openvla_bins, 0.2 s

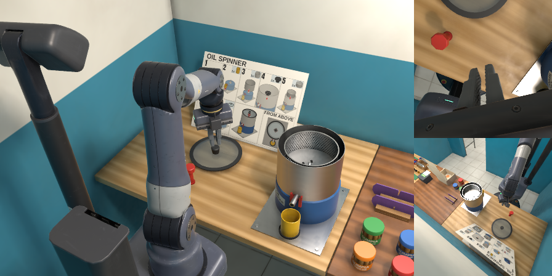R 26 10 1354, 9 77 63, 97 -21 12, 10. Base. Camera 1065, -7 -77 -63

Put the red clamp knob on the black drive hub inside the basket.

99 137 144 127 106 110 23 128 128 128
